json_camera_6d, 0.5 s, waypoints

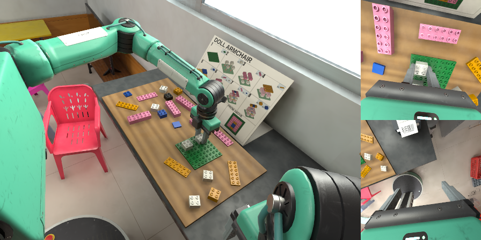R 106 229 315, -8 72 69, 39 66 -64, 110. L 80 66 819, -7 72 69, 55 61 -57, 31. Base. Camera 642, 8 -72 -69
{"right": {"position": [0.106, 0.229, 0.315], "rotation": [0.916, -0.219, 0.336, 0.393, 0.657, -0.643], "gripper": 0.110}, "left": {"position": [0.080, 0.066, 0.819], "rotation": [0.832, -0.343, 0.437, 0.551, 0.607, -0.573], "gripper": 0.031}, "base": [0.000, 0.000, 0.000]}

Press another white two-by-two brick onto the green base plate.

{"right": {"position": [0.108, 0.229, 0.317], "rotation": [0.916, -0.219, 0.336, 0.393, 0.656, -0.644], "gripper": 0.110}, "left": {"position": [0.080, 0.066, 0.821], "rotation": [0.831, -0.337, 0.441, 0.550, 0.612, -0.569], "gripper": 0.046}, "base": [0.000, 0.000, 0.000]}
